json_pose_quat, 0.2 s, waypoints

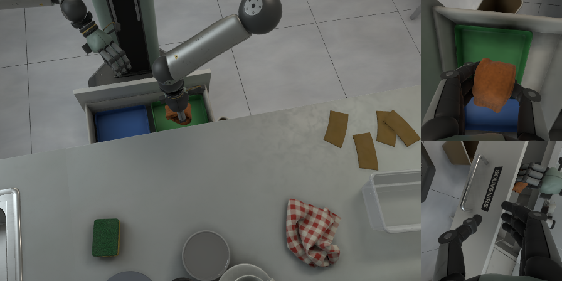R 220 -48 729, 66 45 -60, 46 39 80, 35, tips 0 -27 145, 23 26 147, 0 26 147, -23 27 147. L 397 137 689, -1 14 -99, 100 2 -1, 23, tips 0 21 145, 23 -20 146, 0 -20 147, -23 -20 146. Base. Camera 927 49 1786, -34 14 -93, 21 98 7
{"right": {"position": [0.220, -0.048, 0.729], "rotation": [0.223, 0.395, 0.802, 0.389], "gripper": 0.035, "thumb": [0.000, -0.027, 0.145], "index": [0.023, 0.026, 0.147], "middle": [0.000, 0.026, 0.147], "ring": [-0.023, 0.027, 0.147]}, "left": {"position": [0.397, 0.137, 0.689], "rotation": [0.053, -0.700, -0.711, -0.046], "gripper": 0.023, "thumb": [0.000, 0.021, 0.145], "index": [0.023, -0.020, 0.146], "middle": [0.000, -0.020, 0.147], "ring": [-0.023, -0.020, 0.146]}, "base": [0.000, 0.000, 0.000]}

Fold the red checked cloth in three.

{"right": {"position": [0.260, -0.049, 0.767], "rotation": [0.258, 0.288, 0.809, 0.443], "gripper": 0.036, "thumb": [0.000, -0.028, 0.145], "ring": [-0.023, 0.026, 0.147]}, "left": {"position": [0.397, 0.137, 0.684], "rotation": [0.052, -0.699, -0.711, -0.046], "index": [0.023, -0.019, 0.146], "middle": [0.000, -0.019, 0.146], "ring": [-0.023, -0.019, 0.145]}}
